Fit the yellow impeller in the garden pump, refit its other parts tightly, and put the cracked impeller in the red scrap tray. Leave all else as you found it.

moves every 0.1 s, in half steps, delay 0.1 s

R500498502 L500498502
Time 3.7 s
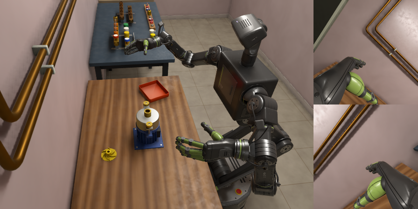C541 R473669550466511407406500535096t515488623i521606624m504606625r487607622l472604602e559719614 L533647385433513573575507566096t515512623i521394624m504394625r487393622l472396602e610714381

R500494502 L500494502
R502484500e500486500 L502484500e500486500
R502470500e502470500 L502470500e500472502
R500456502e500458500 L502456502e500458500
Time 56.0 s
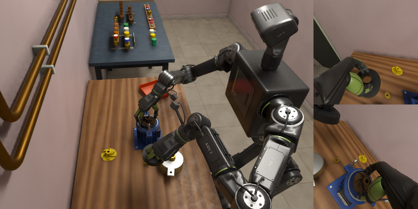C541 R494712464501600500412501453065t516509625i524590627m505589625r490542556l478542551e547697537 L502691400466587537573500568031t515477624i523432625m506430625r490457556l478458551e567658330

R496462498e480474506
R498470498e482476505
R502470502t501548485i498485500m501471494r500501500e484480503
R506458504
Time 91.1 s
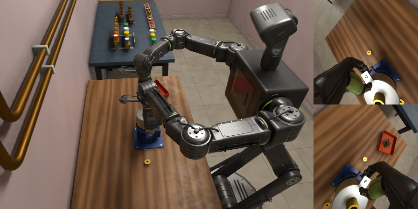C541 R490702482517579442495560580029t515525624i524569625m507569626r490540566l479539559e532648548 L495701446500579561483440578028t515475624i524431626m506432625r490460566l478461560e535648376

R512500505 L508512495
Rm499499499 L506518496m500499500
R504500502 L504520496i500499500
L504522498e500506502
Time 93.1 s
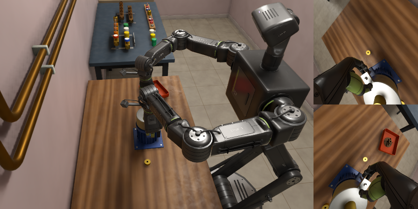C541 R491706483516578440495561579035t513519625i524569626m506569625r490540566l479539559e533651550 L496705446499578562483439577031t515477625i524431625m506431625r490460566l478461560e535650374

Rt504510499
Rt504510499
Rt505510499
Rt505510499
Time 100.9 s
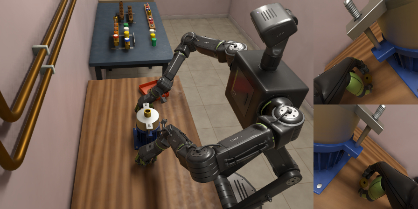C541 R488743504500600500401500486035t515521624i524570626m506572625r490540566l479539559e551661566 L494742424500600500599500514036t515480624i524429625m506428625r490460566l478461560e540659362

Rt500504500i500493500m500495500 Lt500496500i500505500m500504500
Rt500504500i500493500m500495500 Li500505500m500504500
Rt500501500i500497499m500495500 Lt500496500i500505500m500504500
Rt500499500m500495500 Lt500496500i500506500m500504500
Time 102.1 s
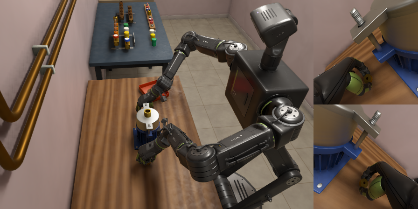C541 R488740504500600500401500483022t515525624i525562625m506562625r490540563l479539556e551660566 L494739424500600500599500511023t515475624i524438626m506436625r490460563l479461557e540657362

R505412490500478500500r500500497l500500498 L504416506500520500500t502488497r500500497l500500498e505442482
R503404486500476500500t502517496r500500497l500500498 L503404510500522500500r500500497l500500498
R503400484500474500500l500500498 L503400514502524498500l500500498
R505398482500474500500m499492497r500501497l500501498 L503398516500526498500r500499497l500499498e511430489
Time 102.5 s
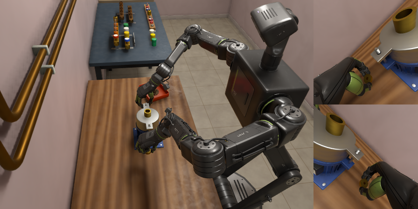C541 R488721502500600500406500467022t515525624i524561625m506562625r491540559l479540554e554652570 L494720426499600500600501496022t514474624i524438626m507436625r490460560l479460554e542645357

R506402477500472500500e502464502 L503400518500526500500e512430495
R507416459500472500500 L505416536500526500500
R507430441500472500500r499501499l500501499 L507430556502526500500i498508497r500499498l500499498
R511448433502472498500 L507446564500526500500
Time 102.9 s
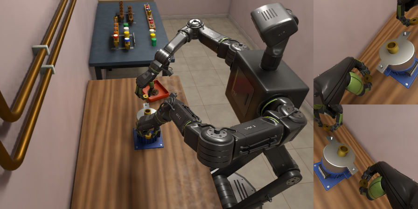C541 R489702495499600500414499448021t515525624i524561625m505562625r491541557l479540552e555645570 L495701432500600500597500476022t514474624i524438626m507436625r490459558l478459552e544631356

R509454435500476498500 L505452562500522500500
R508458451500482500500r500502499l500501499 L506458546500518500500t503488498r499498499
R508462469500486500500 L506462526502512500500e499478516
R505474484 L505474512502506500500
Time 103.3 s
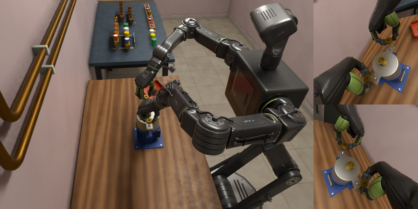C541 R490692483500600500424500435021t516525624i524561625m505562625r490542556l478542551e548641565 L496691444500600499592500461023t515475624i524438625m507436625r490458556l478458551e542626363

Rt500517496
R502498498 Lt502486497
Li499508498
hold
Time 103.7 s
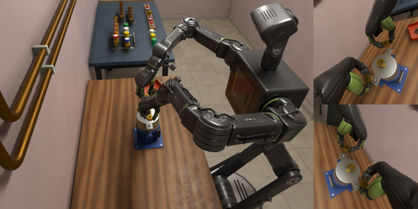C541 R490690482500600500425500434021t515525624i524561625m505562625r490543556l478542551e547640564 L496689445500600500591500459022t515475624i524438625m507437625r490457556l478458551e542624364

Lt502485496i498509497
hold
hold
hold
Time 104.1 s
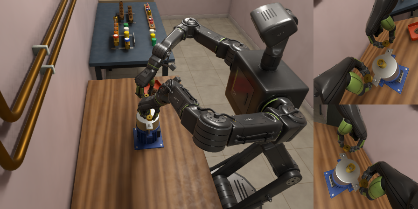C541 R490690482500600500425500434021t515525624i524561625m505562625r490543556l478542551e547640564 L496689445500600500591500459022t515474624i524438626m507436625r490457556l478458551e542624364

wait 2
R502516496 L500518500502500500500
R500534496 L498536500
R500534496 L500536500502500500500
R502524498 L502524500
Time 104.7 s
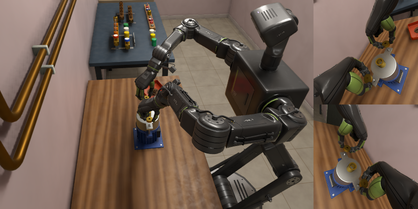C541 R490694482501600500425500434021t515525624i524561625m505562625r490543556l478542551e546642564 L496693445500600501591500459022t515474624i524438626m507436625r490457556l478458551e541627364

R504516498 L504518498
R504512498 L504514498
R504512498 L504514498
R502512498 L502516498t502484496i499510497m499506498
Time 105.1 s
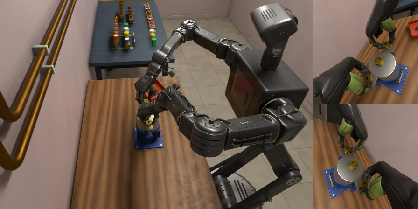C541 R490699482500600500425500434021t515525624i524561625m505562625r490543556l478542551e546643564 L495698446500600502591501459022t515474624i524438625m507436625r490457556l478458551e540630364

R500506498
Lt502483495i498511496
hold
hold
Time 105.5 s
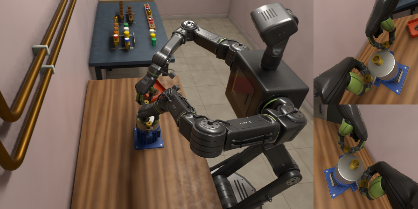C541 R490701482500600500425500434021t515525625i524561625m505562625r490543556l478542551e546644564 L496700446500600502591501459022t515474624i524438625m506437625r490457556l478458551e540631364

R498500496t501509498i499496499m500496498 L498502498498500500500t501492498i499506498m500503499
R493498493t500501500i500499500m500499500 L496500500496500500500t500500501i501500500m501500500
R491498491500500502500t500498500i500503500m500503500e491496493 L494500500t500502500i501497500m500497500
R491498487t500498499i500505500m500505500e491492493 L492500501t500503500i500495500m500495500
R496498476t500496499i500512500m500512500r500499502l500499501 L490498501t500505499i500489500m500491500r500501502l500501501
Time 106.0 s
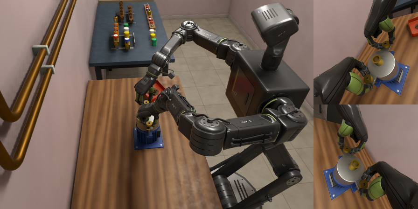C541 R489701481500600500425500434026t515520625i524561625m505561625r490543556l478542551e545644563 L495700446500600500591500459026t515478625i525437625m506437625r490457556l478458551e539631365

R501498468t500500499r500497503l501497503 L490498501r501504503l501503503
R493498464t502505500r500498506l500499504 L483496491i500494500r500501505l501502505
R481498469t502509500m501502501r500499504l500499503 L477498484i499498500m500498501r500501504
R469498486t500512499l500499506 L469498490500500502500t498495500r500499505l500500502
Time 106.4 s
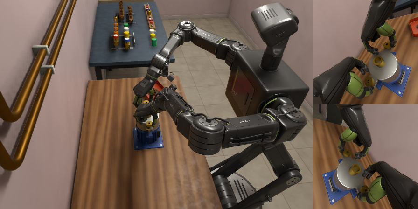C541 R488701476500600500425500434048t515509624i524572625m505573625r490540559l478540553e541643559 L492700446500600500591500459044t516487624i524427625m506428625r490460559l479461554e539631366

R464498505t497513499r500500502 L466498507t499493500l500499503e493498519
R472498524t493510499 L478498526t500492500r500499503
R485498537t490506499r500500502 L493498537t502492500r500500502
R507498538500498500500t491500500r500500502l501500501 L515496539t504493500l500500501
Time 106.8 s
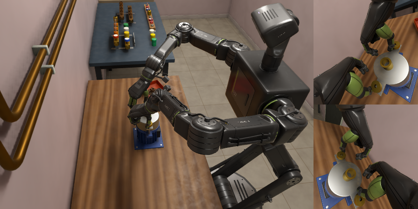C541 R482701475500600500425500434033t520525623i524573625m506573626r490540563l478539559e539643557 L486700446500600500591500459043t511484624i523427625m506427625r490459564l478460557e538631369

R526498530t494495501r500500502 L533496532t507496500r500501501
R539498513t497492501r500500502 L543498513t507502501r500501501l500501501
R542498495t500490502 L543500490t506508501
R532498473t504490502 L530502469t503511502
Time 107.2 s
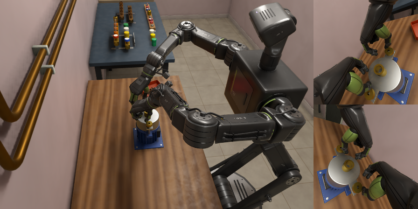C541 R485701482500600500425500433031t509527623i524573625m506573626r490540565l479539560e543644562 L489700453500600500591500459029t516471623i523427625m506427625r490459565l478460559e537631372

R519498460t507493501 L513502457t499512502l501500501
R499498458t509498501 L493502458t496511501e508496479
R479498466t509504500 L475502466t492507500
R467498485t506508500 L465500487t492501499
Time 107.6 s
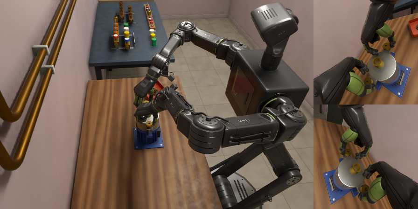C541 R489701476500600501426501433049t512509625i524573625m506573626r490540566l479539560e541644559 L493700447500600500591500459044t522485625i523427625m506427625r490460566l479461560e539631366

R464498505t501511499 L466500507t493496499
R472498524t496511499 L480498526t496494500
R485498537t493508500 L495496537t499493500
R505498540t491501500 L513496537t503493500
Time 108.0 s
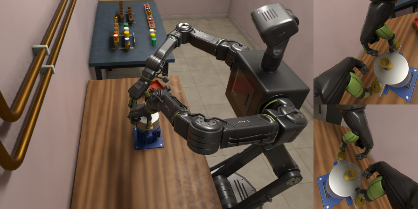C541 R482701474500600500426501433037t526521624i524573625m506573626r490540566l479539560e538644557 L486701446500600500591500459046t510488624i523427625m506427625r490460566l479461560e538632369

R525500534t489495501 L531498532t508493500
R538502519t491489502 L543498517t511498501
R544502500t494483503e511498511 L548498498t514506502
R540502479t501482503e496498496 L536500475t510513503
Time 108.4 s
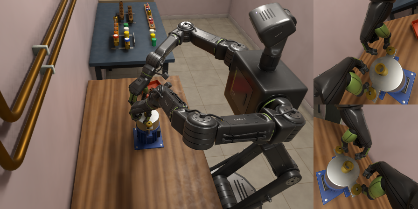C541 R484701481500600500425500433026t510531622i524573625m506573626r490540566l479539560e543644562 L488700452499600500591501459027t510469622i523427625m506427625r490460566l479461560e537631372

R525498462t506487502e483496483 L521502458t504518503
R501498458500500500500t508494501 L496504454t499515502
R479498466t508500500 L475502464t495510501e505498488
R467500485t506505500 L465502487t493504500
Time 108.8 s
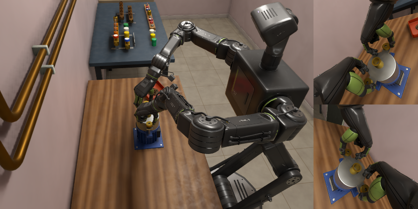C541 R489701476500600500426500433050t511508625i524573625m506573626r490540566l479539560e541643559 L493700447499600500591501459043t523484625i523427625m506427625r490460566l479461560e539631366

R462498503t502510499 L466500507t493499500
R472498524t496513499 L478498524t495494500
R483498537t493512499 L493498535t498490500
R499498542t488509500 L511498537t502488500
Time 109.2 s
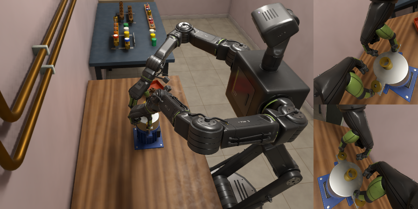C541 R483701474501600500425500433045t529513624i524573625m506573626r490540566l479539560e538643557 L486701446500600500591500459051t511493625i523427625m506427625r490460566l479461560e538631369

R517500541t486500501 L527498536t508488500
R534502525t485492501 L542498523t513491500
R543502509t487484503 L549500508t516498501e504494494
R541502489t492477504 L543498489t516509502e508494479
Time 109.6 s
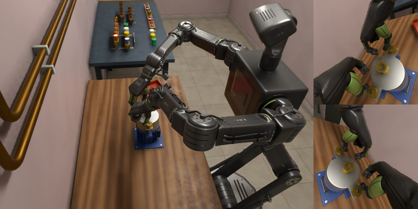C541 R483701480499600500425499434020t515538620i524573625m506573626r490540566l479539560e543644561 L487701450499600499591500459028t505470622i523427625m506427625r490460566l479461560e537631371

R532502471t500475504 L529502468t511517503e510500471
R510500457t506481502 L505502457t503521504e510502471
R490498457t511492501 L481504459t497518503
R495500464t513501501 L464504477t496512501
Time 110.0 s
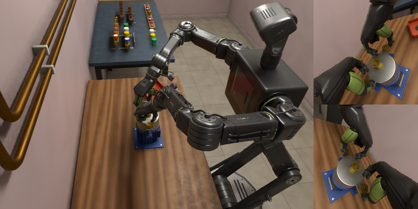C541 R489701477500600500425500433050t503508623i524573625m506573626r490540566l479539560e541644560 L493700448499600500591501459036t528478623i523427625m506427625r490460566l479461560e539630367

R512498477t512510501 L461504493t494503500
R529500512t507511501 L471500490t493494500
R538498545t501511500 L490498481t492486500
R518496553t498509500 L530496480t492486500
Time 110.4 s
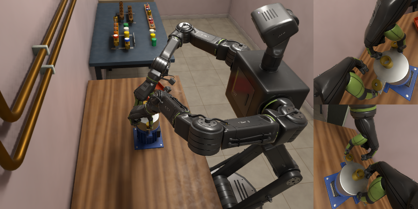C541 R490702473500600500426500433047t517511624i524573625m506573626r490540566l479539560e540644558 L486701443500600500591500459054t521496624i523427625m506427625r490460566l479461560e539631367

R491496543 L561496485t495490500e516488469
R486496521 L555498506t499494500
L534500525
L516500525
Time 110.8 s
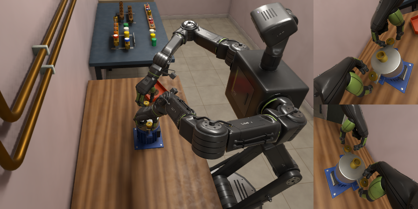C541 R491702482500600500425500433038t515520624i524573625m506573626r490540566l479539560e546644564 L494701442499600500591501459039t514481624i523427625m506427625r490460566l479461560e541630362

hold
hold
hold
hold
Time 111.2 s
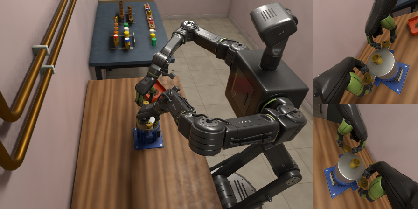C541 R490702482500600500426500433038t515520624i524573625m506573626r490540566l479539560e546644564 L496701446500600500591500459038t515480624i523427625m506427625r490460566l479461560e540630365

hold
hold
R502500500 L492500505
L483500507
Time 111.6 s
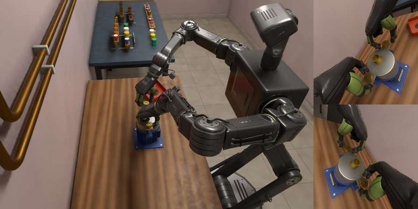C541 R490702482500600500426500433038t515520624i524573625m506573626r490540566l479539560e546644564 L495701445500600500591500459038t515480624i523427625m506427625r490460566l479461560e540630365

L478500498
R502498498 L477498486
L473498486t500493500
L471498492t500491499
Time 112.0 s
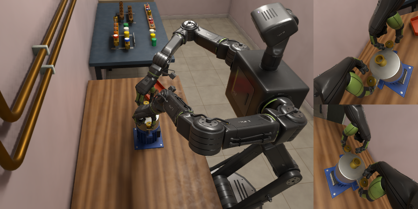C541 R491702482500600500426500433038t515520624i524573625m506573626r490540566l479539560e546644564 L491701445500600499591500459044t515486625i523427625m506427625r490460566l479461560e539631366

L483498487t501490499
L500498478t502491499e509496481
L530498477t501497500e512492475
L551496490t500502500e510492479
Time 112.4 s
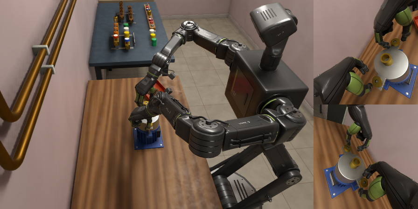C541 R490702482500600500426500433038t515520624i524573625m506573626r490540566l479539560e546644564 L488701442500600500591500459034t515476624i523427625m506427625r490460566l479461560e540631364

L543496513t500504500e500494502
L525498530
L512500525
hold
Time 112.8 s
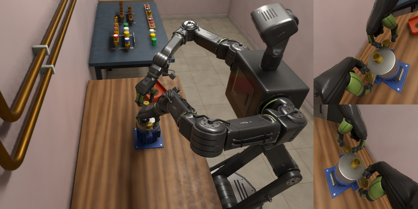C541 R491702482500600500426500433038t515520624i524573625m506573626r490540566l479539560e546644564 L496701445499600500591500459038t515479624i523427625m506427625r490460566l479461560e540630364

hold
hold
hold
hold
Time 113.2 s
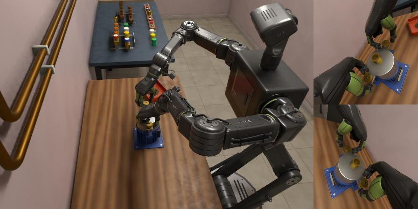C541 R490702482500600500426500433038t515520624i524573625m506573626r490540566l479539560e546644564 L496701445500600500591500459038t515480624i523427625m506427625r490460566l479461560e540630365

hold
R502498500500496500500t500505500i500496501m500494500 L500498500500478500500t500496500i500504500m500505500
R502498498500492500500 L502498498500458500500
Ri500496500m500494499 L504498500500468500500t500496500i500504500m500505499
Rt500505500i500493500m500494500 L502496500500488502500t500497500i500504500m500505499
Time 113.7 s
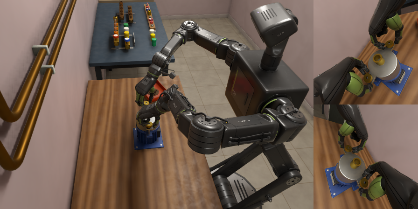C541 R490702482500600500428500431031t515523625i524570626m506569626r490540566l479539560e546644564 L496701445500600500597500474032t515477624i523429625m506431626r490460566l479461560e539631368

Rt500505500m500494500 Lt500497500i500504500m500505500
Rt499500500i500494500m500495500 Lt500497500i500504500
Rt500506499i500496499m500497499 Lt500502500i500504500m500499500
Rt502519495i499492497m499492496r500500498l500500498 Li500504500
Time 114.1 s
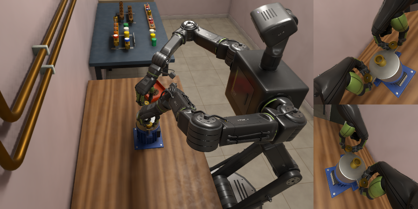C541 R490702482500600500428500431025t515525625i524565626m506564626r490540566l479539560e546644564 L496701445499600500598501479025t515475624i523434625m506435625r490460566l479461560e538631369

Rt503530489i498487495m499487493r500500497 Lt500494499i500502500m500504499
R504498500500506500500t504533487i497485495m499486493l501500497 L504498498500506500500t501482496i499507498m500510497r500500497l500500498
R504498498500532500500i497484495m500485494r500500497l501501497 L504500498500536498500t501481495i499507497
R502496498500560500500m500485493r500500497 L504500498500566498500t501484496r500500497l501500497e515498463
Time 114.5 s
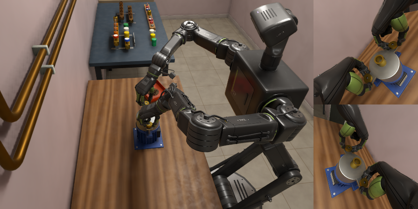C541 R490702482500600500427500432021t515528624i524564625m506563625r490540563l479539558e546644564 L496701445499600500597501478023t515474624i524436626m506436625r490460565l479461559e538631368

R502496498500568502500t503530488i498483494l500500498 L504498498502574500500t502481495i499509497m499509497r500500497
R502496496500564502500r500500497l500500498e472496474 L504498498502570500500t502479494i498511497m499511496r500500497l501500497e511490481
R502496496500560500500 L502498498500566500500t502476492i498513496m499513495r500500497
R502496498500558500500r500501497l500501498 L502498498500562500500t502474490i498514495m500514494r500500497l500500498
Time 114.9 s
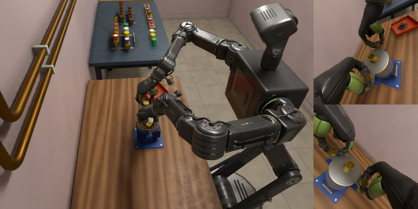C541 R490702482500600500404500471021t515528624i525563625m507563625r490540560l479539555e543645561 L496701446500600500574500433021t516472624i524435625m506436625r490460561l479461556e541629362

R502496498502554500500 L502498498502558500500t502472490i498515495l500500498
R502496496502546500500 L502498498502552502500r500499497l500500498
R502496496502534500500t504531488r499501499l500501498 L504498498500538502500t501472489l500499498
R502496498500516500500 L504498498500520500500
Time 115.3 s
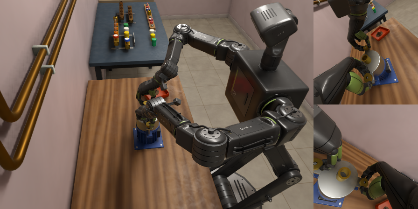C541 R490702482500600500401500510021t514528624i525563625m507563625r490541557l479540553e536645554 L496701446500600500540500408021t517472624i524436625m506437625r491460558l479461553e541636359

hold
Rt507531488r500501499l500501499 Lr499499499l500499499
hold
R502496498500510500500 L506498500500506500500
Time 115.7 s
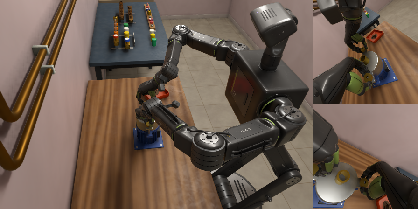C541 R490702482500600500402500517021t513527624i525562625m507564625r490542556l478541551e535645552 L495701445500600500532500405021t517472624i524435625m506438625r490459557l479459552e541639359

R502496498500530500500 L506498500500520500500t500473490r500498499l500499499
R502496498502540500500t508532488r500501500 L506498500500528500500
R502496498502540500500 L506498500498528500500
R502496498500530500500 L506498500498522500500
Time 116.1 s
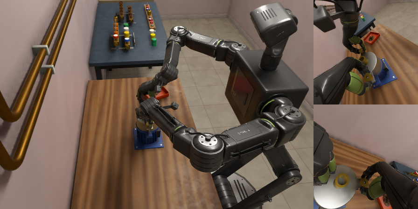C541 R490702482500600500406500534021t514527624i525562625m507564625r490543556l478542551e532645548 L495701445500600501521501402020t517472624i524435625m506438625r490457556l478458551e540642360

R502496498500514500500 L506498500500512500500
Le498498504
hold
hold
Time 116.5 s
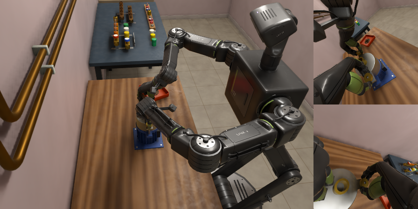C541 R490702482500600500411500546020t513527624i525562625m507564625r490543556l478542551e530646545 L495701446500600501511501401020t517472624i524435625m506438625r490457555l478458551e540643361

Rt509532488m498484493
L504498498500500500500
hold
hold
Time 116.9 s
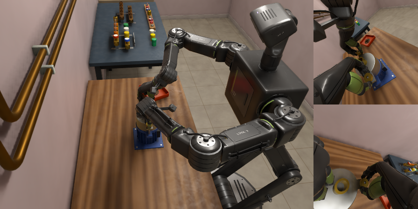C541 R490702482500600500411500546020t514528624i525562625m505563625r490543556l478542551e529646545 L495701446500600501511501401020t517472624i524435625m506438625r490457555l478458551e540643361

hold
L502498498500500500500t499473489
Rt509532487i496485494
hold
hold
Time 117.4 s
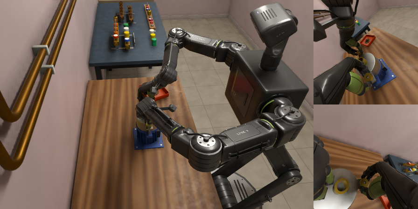C541 R490702482500600500411500546020t515528624i525562625m505563625r490543556l478542551e529646545 L495701445500600501512501401020t516472624i524435625m506438625r490457555l478458551e540643361

R502496500500502500500t507525492i497488496m501489496 Lt499479493i498512496m500509496
Rt502509498i499496499m500496499 L506498500t500493498i499504499m500503499
Rt499499500i500501500m500501500 L508498499498502500500t500501500i500499500m500499500
Rt499497500i500503500m499503500 Lt500503500i500497500m500497500
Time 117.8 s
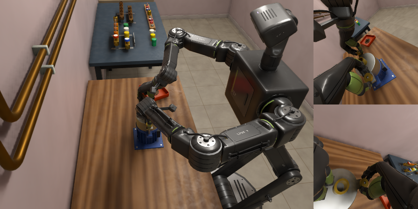C541 R490702482500600500412500547022t515526625i525563625m505564626r490543556l478542551e529646545 L495701446500600501512501401022t516473624i524434625m506437625r490457555l478458551e540643361

Rt500496500i500505500m500505500 L506498498t500504500i500495500m500496500
Rt501486499i500518499m500516499r500498503l500498503 L506498498500502500500t500516500i500483500m500482500r500502504l500502504
Rt501483500i500519500m501518500r500499503 Lt499517500i500484500m500476499r500501503l500501503
Rt500488500r500498506l501498506 Lt499513501m500483500r500502507l501502506
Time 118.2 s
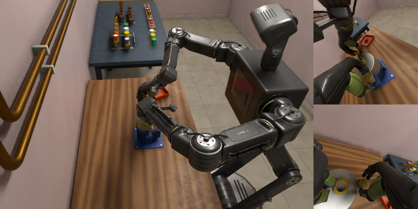C541 R490702482500600500412500547043t515517624i525575625m505575625r490542558l478541552e529646545 L496701445500600500510500401044t516483624i524423626m506425625r490458557l478459553e540643361

Ri499506500m501506500r500499503l501500504 Lt499505500m500495500r500501504l500500503
Rm501502500l501500502 Ll500500503
Rt500501500r500500502l500500502 Lr500500502l500500502
Rt500501500
